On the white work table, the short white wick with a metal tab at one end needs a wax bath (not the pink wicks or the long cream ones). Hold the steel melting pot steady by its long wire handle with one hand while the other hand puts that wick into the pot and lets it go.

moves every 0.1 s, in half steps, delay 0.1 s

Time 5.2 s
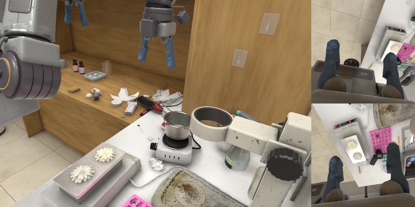C529 R502540370500600500583500444072e443481371 L435526428500600500583500444072e372480412

hold
Re496496489
Re489488474
Re484482461
Re483480453
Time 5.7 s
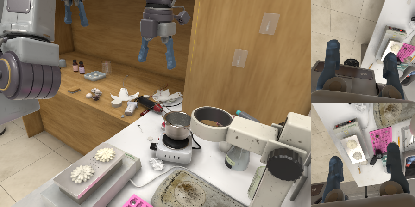C529 R502540370500600500583500444072e442480370 L435526428500600500583500444072e372480412

Re484482451
hold
hold
hold
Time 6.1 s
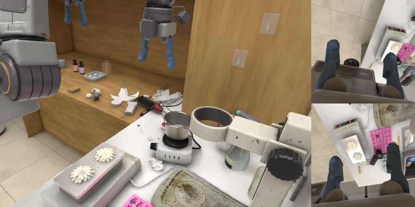C529 R502540370500600500583500444072e440477363 L435526428500600500583500444072e372480412

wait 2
B501500499
B505503491
B512508478
B522513462
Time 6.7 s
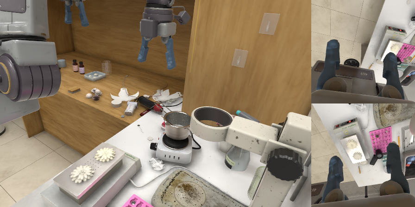C529 R502540370500600500582500443072e440477363 L435526428500600500582500443072e373480413

B530518448
B537521437
B542523429
B545524424
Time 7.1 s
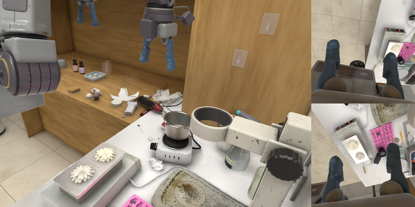C529 R503540367500600500574500433072e440477368 L444526434500600500574500433072e380480427

B546525423
B544524425
B541522431
B535519439
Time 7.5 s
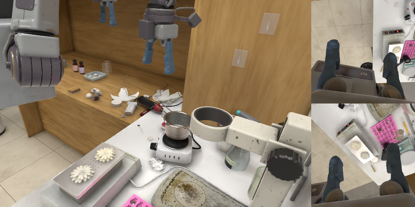C529 R503540363500600500557500418072e442477378 L460526441500600500558500418072e396480448

B529516450
B520512464
B512507480
hold
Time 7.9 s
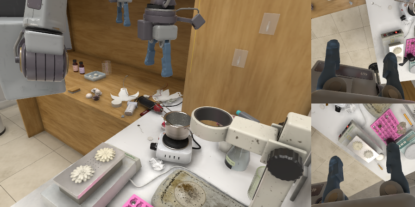C529 R503540360500600500546500411072e444477383 L472526443500600500546500411072e410480460

hold
hold
hold
hold
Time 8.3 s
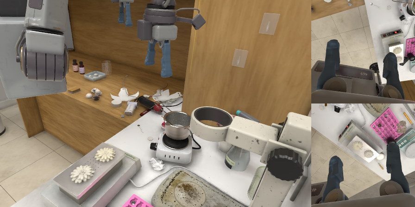C529 R503540360500600500544500410072e445477384 L473526443500600500544500410072e411480461

R501528513500492500460 L497512510498508499478
R503558527500482500460 L493526520500518497500
R504592542500472500460 L489542534498530496500
R505614554500466500460 L486550542499536494500
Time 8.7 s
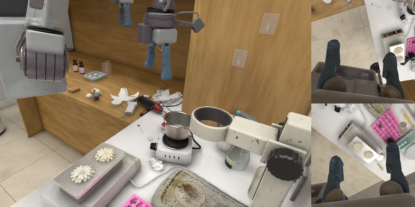C529 R503542360500600500545500411071e446478386 L473527444500600500542500409071e411480463

R504624558500464500460e541526542 L486556547498540493500
R504628562500462500462e541526535 L484560548498542493500
R498624570501460498500e535522526 L483562550498544493500
R493616580501456498500e531520523 L485562551499544492500
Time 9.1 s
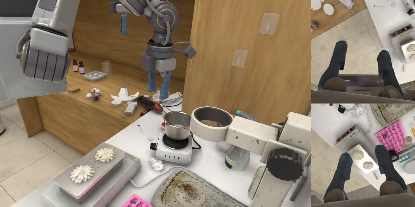C529 R504559369500600500561500420038e453482393 L471535451503600499524498403050e408479473

R487594582501454498500e518512513 L485560551500544493500
R482570581500452500500e508504503 L483560550499542494500
R481546580500450500500e497498498 L484560548499542494500
R477534582501450498500e492494494 L484560548498542493500
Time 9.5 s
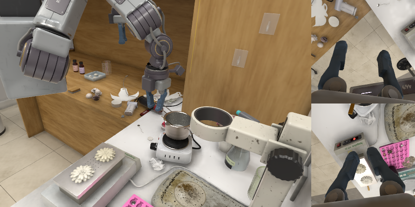C529 R503577381500600500578500437014e457485396 L469545459507600497500497400050e406479482

R473524587501450498500e488492493 L483560550498544493500
R469518589501450498500e489492492 L483560550498544493500
R468514591500450500500e493494492 L483560550498544493500
R470512592500450500500e499496492 L484562548498542493500
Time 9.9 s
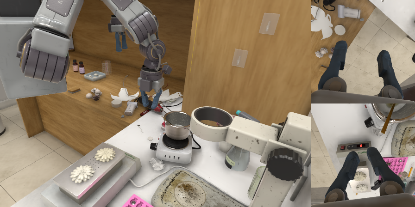C529 R499583396500600500593500464014e455484395 L466556468509599493473496404050e404481489

R470512592502450501500e505500494 L483562550499542492500
R470512592502450501500e511502496 L483562550500542493500
R467512592503448500500e514506501 L483560550500542493500
R468514591501448498500e521510505 L483560550499542494500
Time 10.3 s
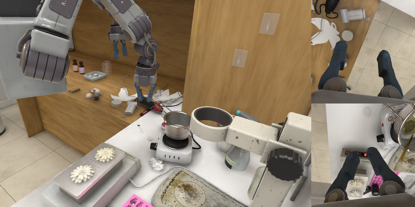C529 R494585410500600499600500491014e455484394 L463566475511599490451496413050e403483495

R470516587501450498500e526514509 L483560550498542493500
R472524581500450500500e532522514 L486560549498542493500
R475536574502454501500e539530521 L484558548499542492500
R479552566502458501500e539540534 L484556545500540493500
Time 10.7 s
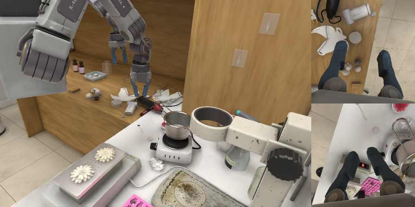C529 R490588423500600500599500515014e459486396 L461574482511598486434497425050e404486501

R484580553502472501500e552558544 L487546538499534494500
R489608539e563578549 L490536530501526496500
R495628521e575594543 L494522518
R498632509e570602539 L497512510501508498500
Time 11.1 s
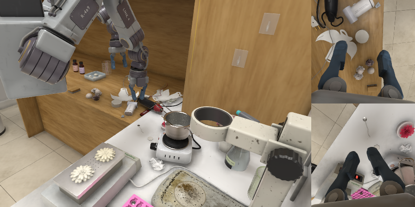C529 R486599434499600500593501537014e467494402 L459584490512598483418499442050e406490505

R502618501e561594528
R501594498e547578517
R502558497e531552508
R502530497e516526502
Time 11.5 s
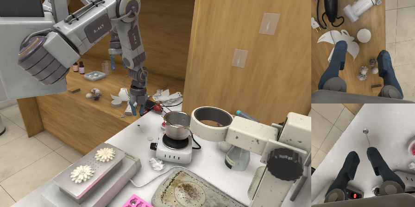C529 R486618435499600500593501537014e477509407 L458585491512598483416500445050e406490506

Re507512500
hold
hold
hold
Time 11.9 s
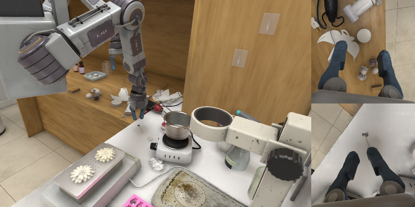C529 R486622435500600500593500537014e480513407 L458585491512598483416500445050e406490506

R505522496498498499500
R512542494
R515556493500496497500
R516554495
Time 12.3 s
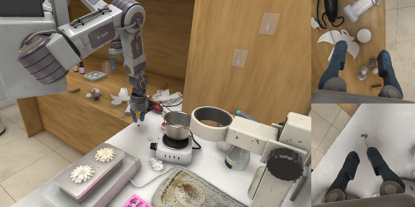C529 R487625434500600500593500538014e480515408 L459585491512598483416500445050e406490506

R514544495501498498500
R508534496500498500486
R504524498
R503518500
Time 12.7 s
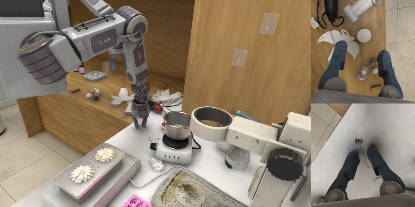C529 R489632434500600500592500539014e482521409 L459585491512598483416500445050e406490506

hold
hold
hold
hold
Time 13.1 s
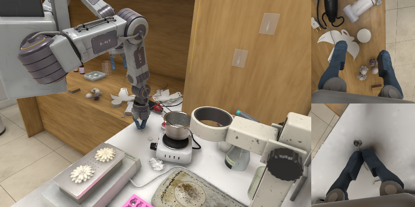C529 R489634434500600500592500539000e482523410 L459585491512598483416500445050e406490506

hold
hold
R500502500500544500500
R500502500501588498500
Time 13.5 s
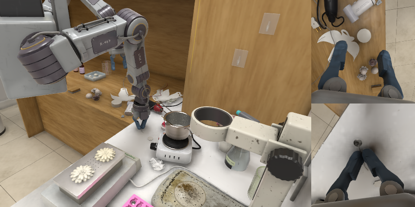C529 R489634434500600500592500539000e482523410 L459585491512598483416500445050e406490506

R499502502501626498500
R499502502501640498500
R500502500500644500500
R500502500502644501500
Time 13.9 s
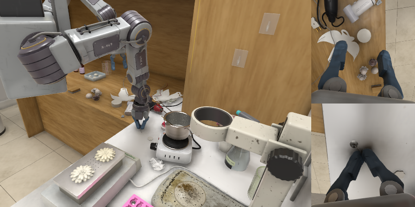C529 R489634434501600500597499476000e485525407 L459585491512598483416500445050e406490506

R500502500502644501500e529530467 L498500499
R498504499500644500500
R498504499500646500500
R498504499500646500500
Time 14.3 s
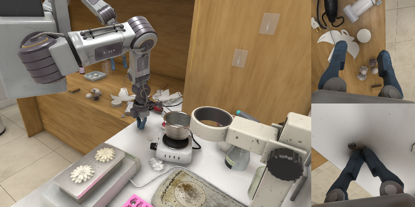C529 R489634434501600500552499415000e490528402 L459585491512598483416500445050e406490506

R498504499501646498500
R498504499501644498500
R498504499501644498500
R498504499502644501500
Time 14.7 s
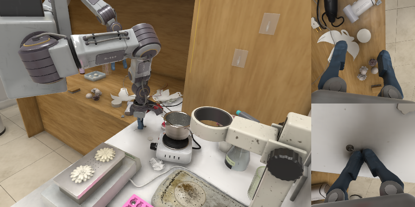C529 R489634434501600500476500403000e493532398 L458585491512598483416500445050e406490506

R500506500502646501500
R499506502502638501500
R499504502501602498500
R499502502
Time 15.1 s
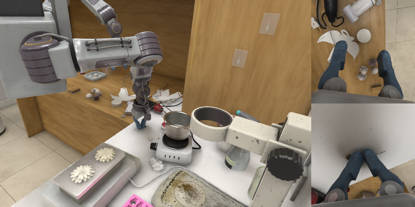C529 R489634434500600500415500447000e495537394 L458585491512598483416500445050e406490506

R500492500500524500500e506506489
R500480500500506500500
R502476497495492496500
R505480494489480492500
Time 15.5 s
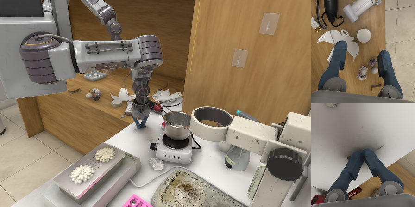C529 R489632434501600500408501462000e496538392 L458585491512598483416500445050e406490506

R506488489484470488500
R507490488481464486500
R508490486479460485500
R509490487479460485500
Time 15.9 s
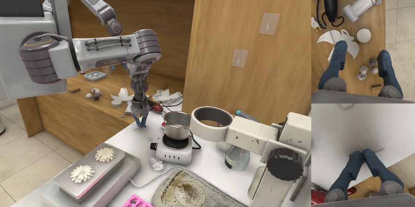C529 R490630432508599492415502448000e494535395 L458585491512598483416500445050e406490506

R509492487479460485500
R509492487479462485500
R508494489481466486500
R507494490484472488500
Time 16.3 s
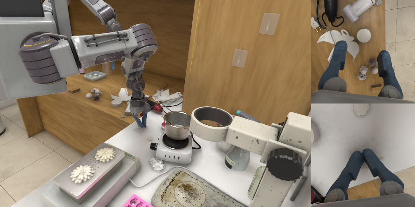C529 R492629430519597484429502430000e491533401 L458585491512598483416500445050e406490506

R505496494488480493500
hold
R501498498498496499500
R500500500
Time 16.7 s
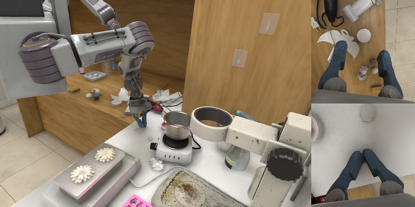C529 R492628429524595480437500423000e488532405 L458585491512598483416500445050e406490506

hold
hold
R499502502500490503514
R498502503501480506500
R496504505500468510500
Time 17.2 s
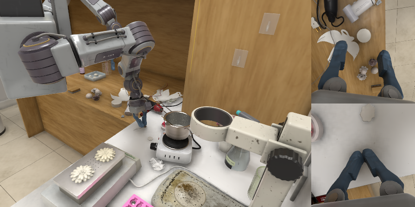C529 R492628429525595481437501423000e488532405 L458585491512598483416500445050e406490506

R495504506501460513500
R497504508501456513500
R497504508501454513500
R497506508501454513500
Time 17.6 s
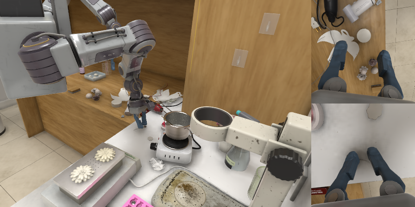C529 R492629430522596485454497411014e489530404 L458585491512598483416500445050e406490506

R497506508501454513500
R497506508502454514500
R495504506502454514500
R494504508502454514500
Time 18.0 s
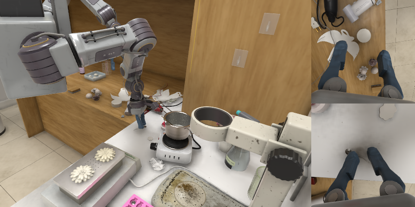C529 R491629431519598490475495403014e490529402 L458585491512598483416500445050e406490506

R495504506502454514500
R495506506502454514500
R495506506502454514500
R495504506501454513500
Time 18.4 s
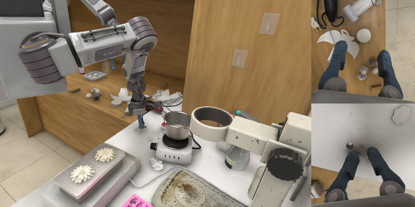C529 R490630432512599496504495400014e490528401 L458585491512598483416500445050e406490506

R495504506501454513500
R495504506501454513500
R496504505503454512500
R498504503502460511500
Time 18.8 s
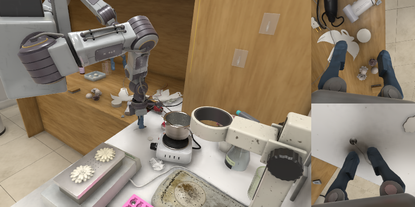C529 R490631433506600498529497404014e491527400 L458585491512598483416500445050e406490506

R498504503501468508500
R498510503501478506500
R499518504500488503486
R500520503
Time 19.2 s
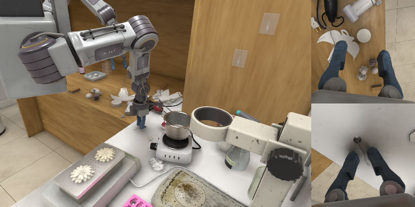C529 R489632434501600500546499411014e491527400 L458585491512598483416500445050e406490506

R500516503
hold
R500508500
hold
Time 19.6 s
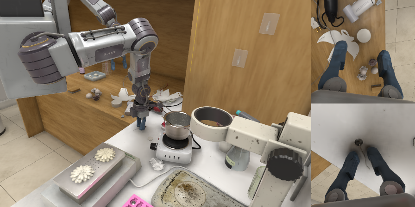C529 R489634434500600500549500413014e490529401 L458585491512598483416500445050e406490506

hold
hold
hold
hold
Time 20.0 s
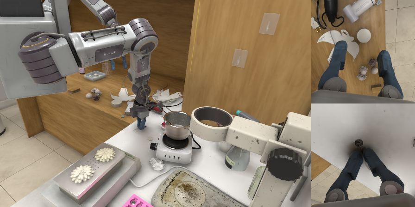C529 R489634434500600500550500413000e491529401 L458585491512598483416500445050e406490506

R498504499500538500500
R498504499500576500500e514522481
R498504499500608500500
R499504502500620500500
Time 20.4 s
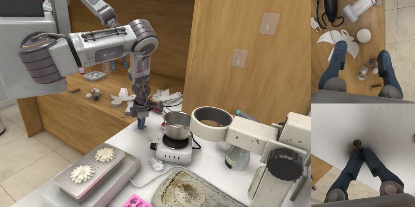C529 R489634434500600500536500407000e491530400 L458585491512598483416500445050e406490506

R500504500500624500500
R500506500500626500500
R500506500500626500500
R500506500500626500500
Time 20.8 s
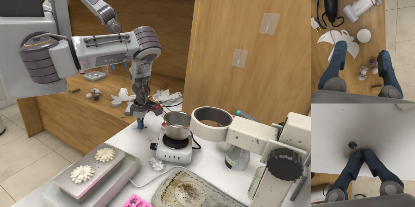C529 R489634434500600500480500402000e494534396 L459585491512598483416500445050e406490506

R498506499500626500500
R498506499500620500500
R498506499500588500500
R498504499
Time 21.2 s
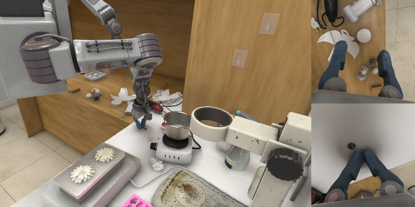C529 R489634434500600500418500443000e495538393 L459585491512598483416500445050e406490506

R498492499500522500500
R500480497498506499500
R502476497495492496500
R508480493489480492500
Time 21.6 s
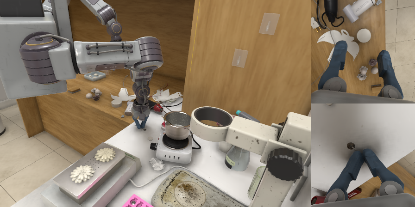C529 R489633434500600500407500462000e496539392 L458585491512598483416500445050e406490506

R507488490484470488500
R507490488481464486500
R508490486479460485500
R508490486479460485500
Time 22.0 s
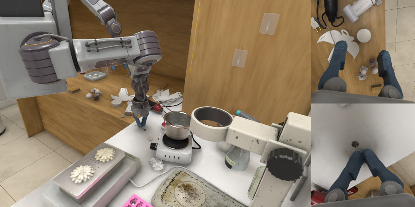C529 R490630433506600493413502450000e494536396 L458585491512598483416500445050e406490506

R509492487479460485500e481490533
R508492489479462485500
R508492489482466487500
R507492490484472488500
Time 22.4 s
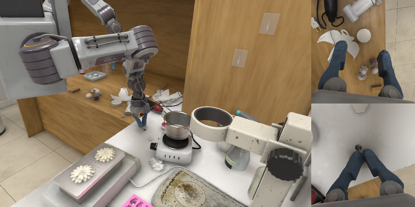C529 R491629431515598486425502434000e491534401 L458585491512598483416500445050e405491506

R505496494490480493500
hold
hold
hold
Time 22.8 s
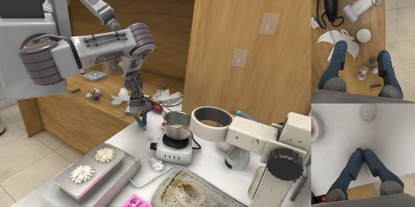C529 R492628429524595481436500423000e489533404 L458585491512598483416500445050e405491506

hold
R510512500497498500500
R521524498497496500500
R528532496
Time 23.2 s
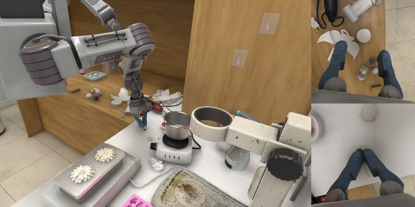C529 R493629429524595480437500422000e489533404 L458585491512598483416500445050e405491506

R525530493
R518522493
R508516496
R503508500
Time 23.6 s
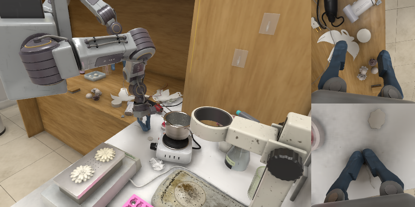C529 R497633428524595480438499422000e489536405 L458585491512598483416500445050e405491506

R499504502
R494504505
R488504509
R481504516
